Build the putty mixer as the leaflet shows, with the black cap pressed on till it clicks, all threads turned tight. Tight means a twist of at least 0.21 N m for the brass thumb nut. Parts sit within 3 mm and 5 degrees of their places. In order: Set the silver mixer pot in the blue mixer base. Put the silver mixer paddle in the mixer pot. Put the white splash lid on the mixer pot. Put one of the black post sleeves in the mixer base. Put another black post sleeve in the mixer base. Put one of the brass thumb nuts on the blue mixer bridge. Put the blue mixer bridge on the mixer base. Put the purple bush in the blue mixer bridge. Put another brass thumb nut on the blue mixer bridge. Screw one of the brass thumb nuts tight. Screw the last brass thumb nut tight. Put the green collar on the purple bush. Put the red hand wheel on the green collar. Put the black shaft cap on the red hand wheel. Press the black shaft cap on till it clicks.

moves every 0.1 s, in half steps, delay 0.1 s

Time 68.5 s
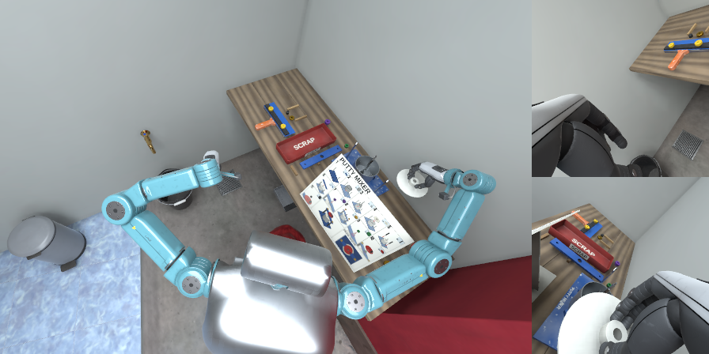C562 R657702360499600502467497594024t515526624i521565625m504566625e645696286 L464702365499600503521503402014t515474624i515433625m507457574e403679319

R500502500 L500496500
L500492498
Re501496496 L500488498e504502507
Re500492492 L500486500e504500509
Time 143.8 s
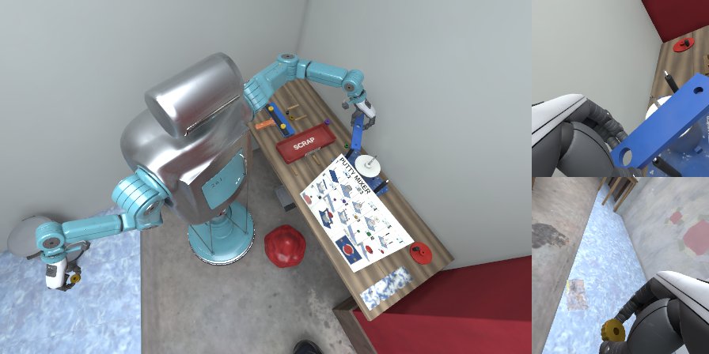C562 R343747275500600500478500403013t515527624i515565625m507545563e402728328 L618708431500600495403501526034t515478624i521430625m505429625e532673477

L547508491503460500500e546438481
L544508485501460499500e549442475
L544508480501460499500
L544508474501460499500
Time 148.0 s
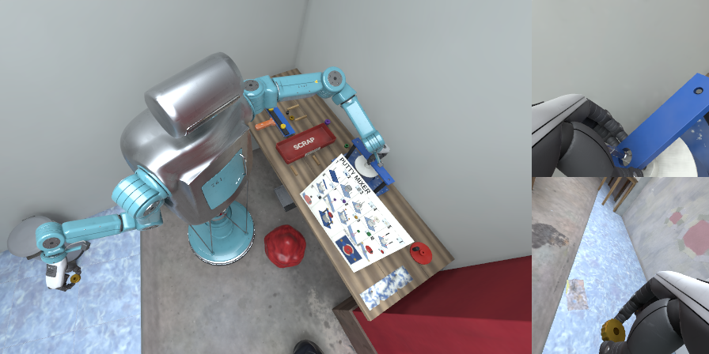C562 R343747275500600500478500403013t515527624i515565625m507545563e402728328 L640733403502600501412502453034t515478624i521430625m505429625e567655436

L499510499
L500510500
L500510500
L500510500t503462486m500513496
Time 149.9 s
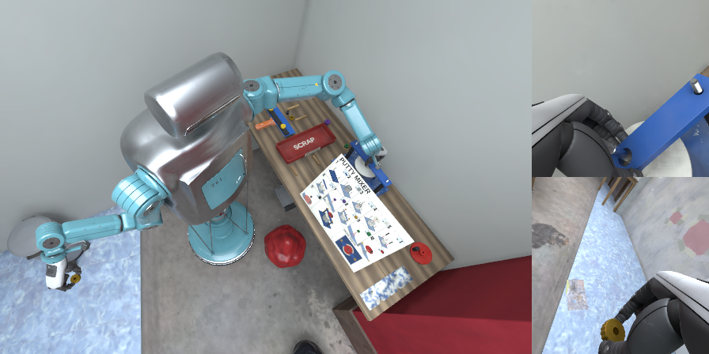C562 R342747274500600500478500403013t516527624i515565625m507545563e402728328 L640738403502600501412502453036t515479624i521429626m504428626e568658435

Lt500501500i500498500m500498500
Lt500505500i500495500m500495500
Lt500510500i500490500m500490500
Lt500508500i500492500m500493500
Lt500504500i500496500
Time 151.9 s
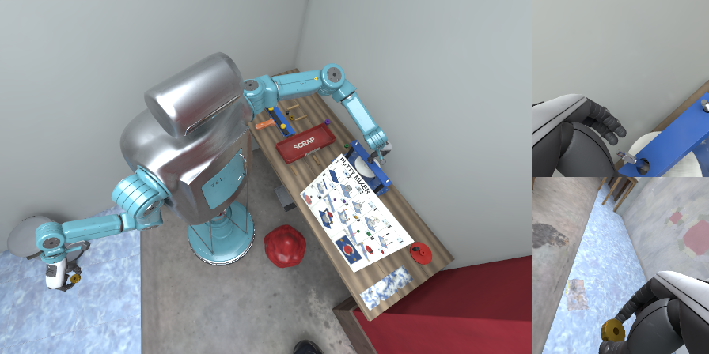C562 R342747274500600500478500403013t516527624i515565625m507545563e402728328 L640726403502600501412502453056t515489625i521418626m504418626e567654438

L500462500
hold
hold
hold
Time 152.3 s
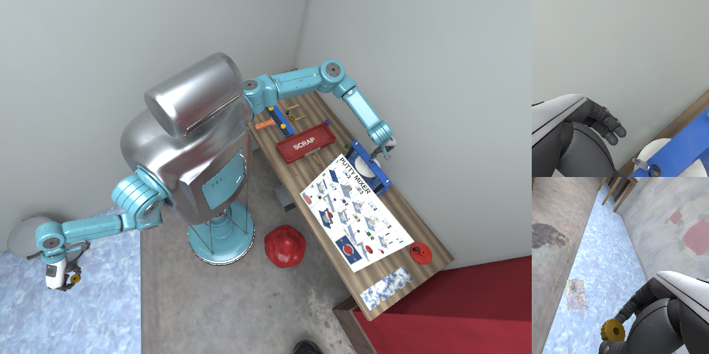C562 R342747274500600500478500403013t516527624i515565625m507545563e402728328 L640719403502600501412502453056t515489625i521418626m504418626e566651440

Li500499500
Lt500504501i499494501m500508497
Lt500513501i497485501m501529480
Lt500520499i495480498m502536461
Lt501519498i496483497m502527456
Lm501509472
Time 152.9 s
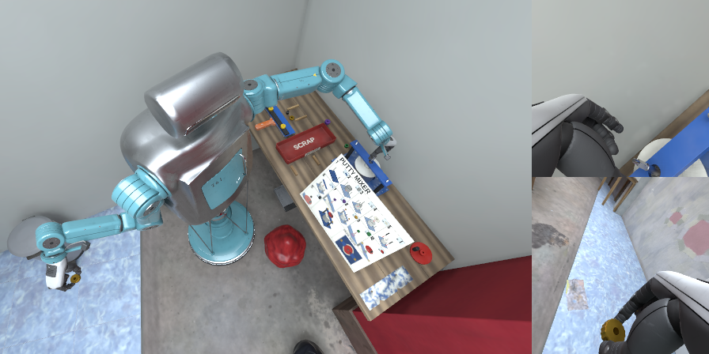C562 R342747274500600500478500403013t516527624i515565625m507545563e402728328 L640719403502600501412502453061t514501625i518404626m505446606e566651440

Li499496499m501503489
Lm500501494
hold
L496502510t500491501i500505501
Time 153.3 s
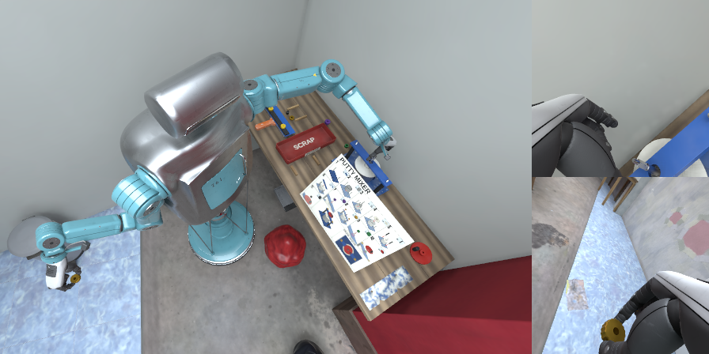C562 R342747274500600500478500403013t516527624i515565625m507545563e402728328 L640719403502600501412502453072t515512623i516394624m506457578e566651440

L490510530500504500500t500485502i500510502
L481518552500508500500t500484501i500511501
L473526573500512500500t499487500i499513500e466508569
L467530587500516500500t499489500i499512500
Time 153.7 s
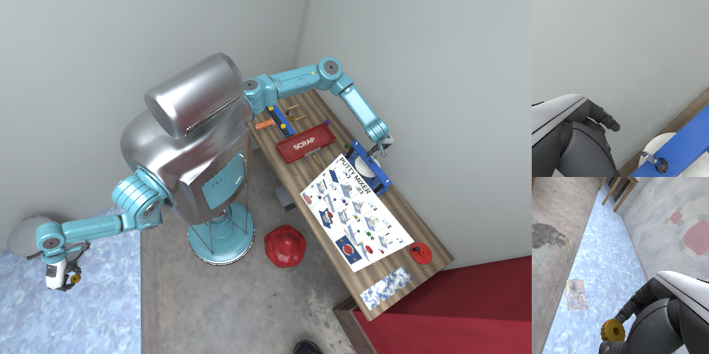C562 R342747274500600500478500403013t516527624i515565625m507545563e402728328 L638721408502600501410502456054t516499625i516404626m506457574e564652446

L464534593500516500500t500494500i500511500
L463536594500516500500t500495500i500505500
L464536593500516500500t500499500i501500500
L463536594500516500500t500490499i500508499m500500499
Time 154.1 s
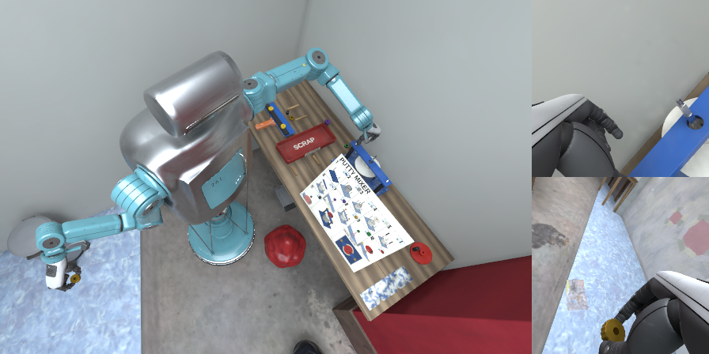C562 R342747275500600500478500403013t516527624i515565625m507545563e402727328 L631728427502600501406502466038t515489625i515417625m506457574e553656462

L463538594500516500500t500501500i500502500m501500500e432522557
L466538594500516500500t500493500i500509500m500500499e434526550
L464540593499516501500t500504500i500498500m500500501e437518544
L464540593499516501500t500502500e444512534
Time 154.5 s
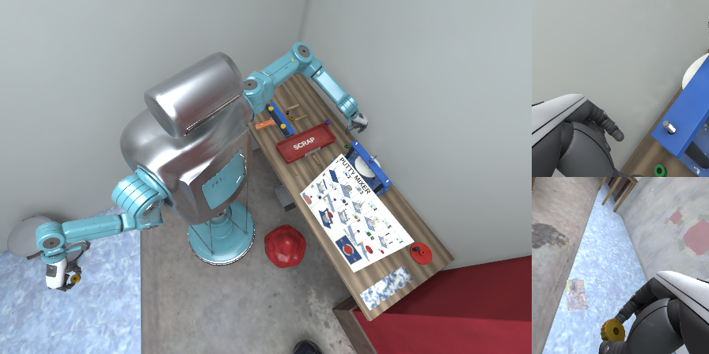C562 R343747275500600500478500403013t516527624i515565625m507545563e402728328 L623736446502600501403502477032t515485624i515421625m506457574e540660474

L464540596500516500500e450506529
L466538591500516500500i500498500
L464540593500516500500
L466538588500516500500
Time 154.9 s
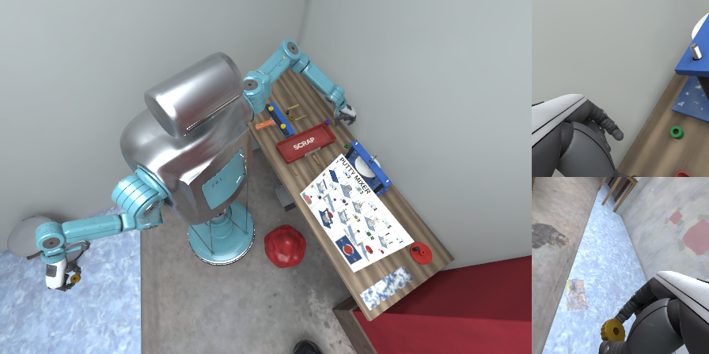C562 R342747275500600500478500403013t516527624i515565625m507545563e402728328 L616744465502600500401502489034t515487624i515419625m506457575e529662481

L470534581500514500500e490494504
Rt500515496 L475530572501512499500e487512504
L480524560501510499500
L484518544501508499500
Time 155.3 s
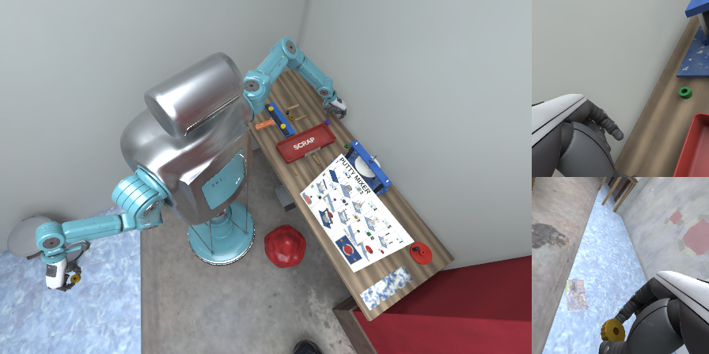C562 R343747274500600500478500403013t515527624i515565625m507545563e402728328 L609751482502600500400502499035t515487624i515419625m506457575e526661482

L490510521
hold
hold
L500504500t500499500i500501500
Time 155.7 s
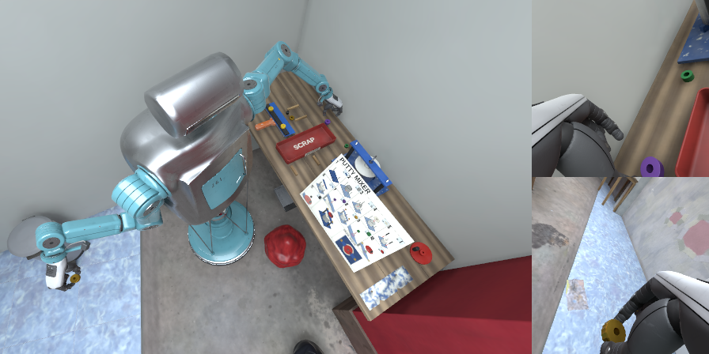C562 R342747275500600500478500403013t514527624i515565625m507545563e402728328 L607753488503600500400503502035t515487624i515419625m506457575e523666483

L501518501t500496500i500504500m500500499
L503530503501500501500t501484498i501515498m500500497e496542493
L506524506500502500500t500496500i500504500m500500499e470584490
Rt503515497 L500526503t500502500i500498500m500500501e454622478
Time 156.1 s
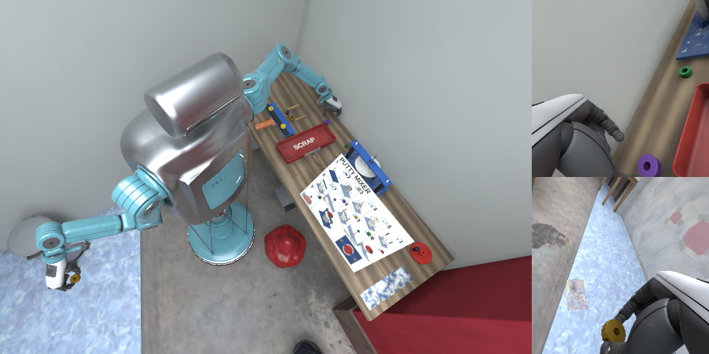C562 R342747274500600500478500403013t514527624i515565625m507545563e402728328 L607757488502600500400502502027t515482624i515424625m506457574e523670482

L494534497499500501500e465614467
L497534494e488572470
L501528496e502536479
L503528500e506530480
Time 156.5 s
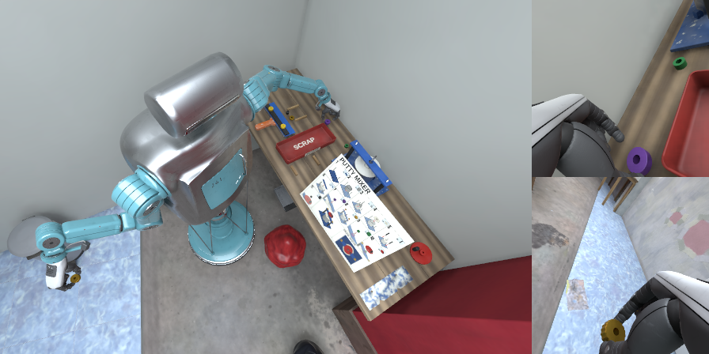C562 R342747275500600500478500403013t515527624i515565625m507545563e402728328 L607763488502600500400502503029t515484624i515423625m506457574e517690477

L500528500e506530480
L500518500e503520486
hold
hold
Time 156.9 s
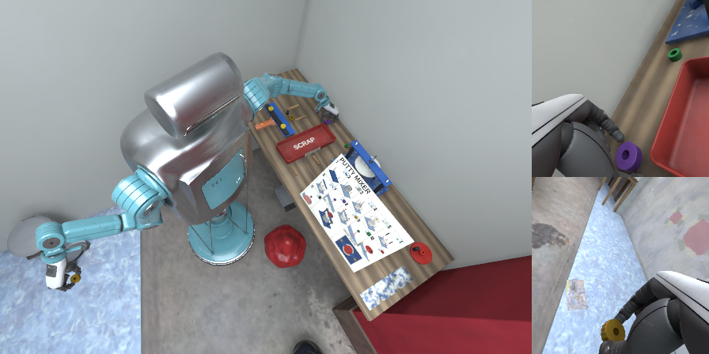C562 R342747274500600500478500403013t515527624i515565625m507545563e402728328 L607768488502600500400502503030t515484624i515422625m506457574e518696473

L500500500t500499500i500501500
Lt500495500i500504500
hold
Lt500495500i500504500
Lt500496500i500504500
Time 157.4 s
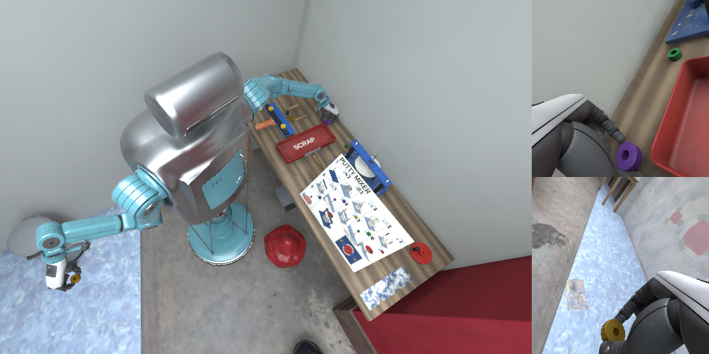C562 R342747274500600500478500403013t515527624i515565625m507545563e402728328 L607768488502600500400502503025t515481624i515425625m506457574e518696473

Lt500496500
Li500503500
Lt500496500i500503500
Lt500496500
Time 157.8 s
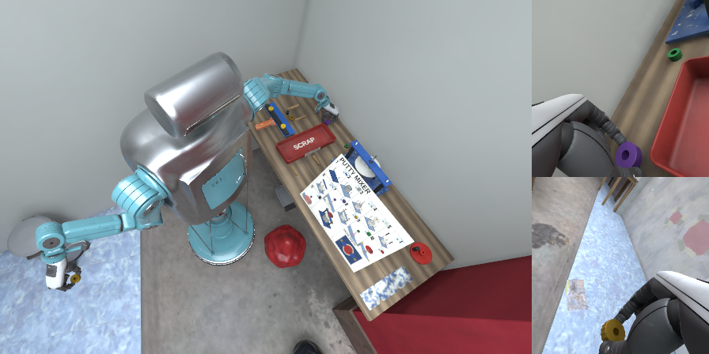C562 R342747274500600500478500403013t515527624i515565625m507545563e402728328 L607768488502600500400502503019t515476624i516429625m506457574e518696473

Lt500496500i500503500
Lt500496500i500503500
Lt499500500i500499500
Lt500494498i500505499m500500499
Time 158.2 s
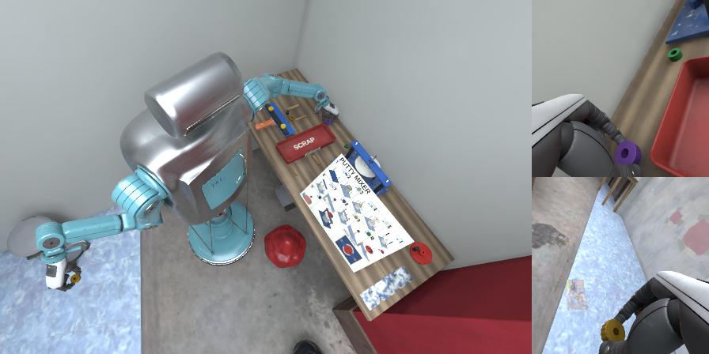C562 R342747274500600500478500403013t515527624i515565625m507545563e402728328 L607768488502600500400502503015t515473625i516431625m506457574e518696473

Lt501489497i501511498m500500497
Lt502485496i502515496
Lm500500497
Lt501486496i501514496m500500497
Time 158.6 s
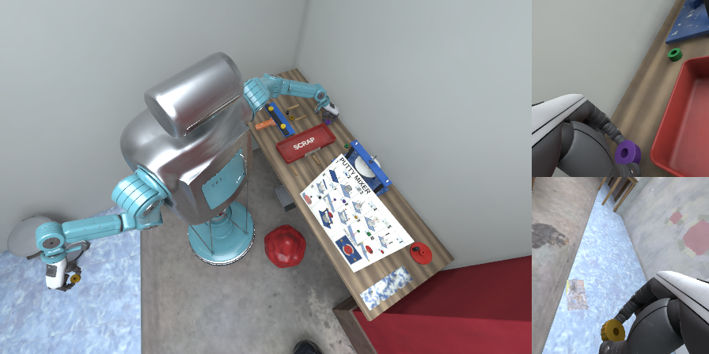C562 R342747274500600500478500403013t515527624i515565625m507545563e402728328 L607768488502600500400502503012t515471624i516432625m506457572e518696473

Lm500500497
Lm500500497
Lm500500497
L500494500
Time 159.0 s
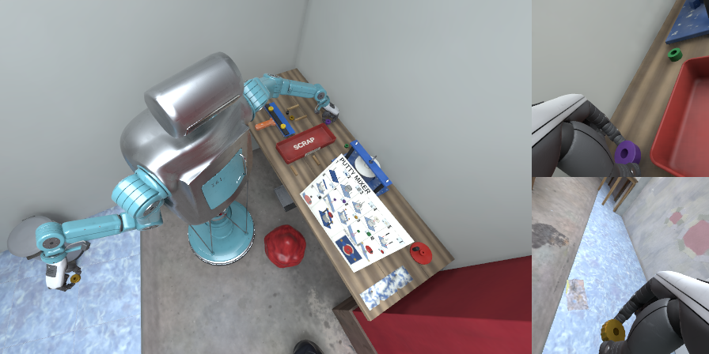C562 R342747274500600500478500403013t515527624i515565625m507545563e402728328 L607768488502600500400502503012t515472624i515432625m506456568e518696473

L500472497m500500497
L504450490
Rt503515495 L512432469m500500497
L519428448
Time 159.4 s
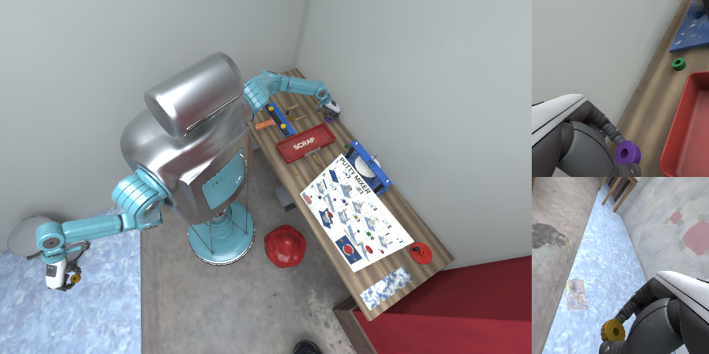C562 R342747275500600500478500403013t515527624i515565625m507545563e402728328 L608761487502600500400502503012t515472624i515433625m506456565e516693475

L527432430
L531440417m500499499e517484503
L533442413e527490496
L534444412e533488494
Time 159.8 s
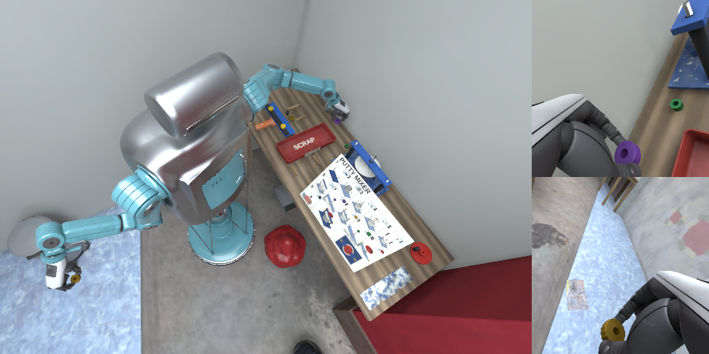C562 R342747275500600500478500403013t516527624i515565625m507545563e402728328 L613747472502600500400502503013t515472624i515433625m506456563e517687478

L533444413e538482494
L531446411e544480491
L533444413e552466491
L533444413e561436494
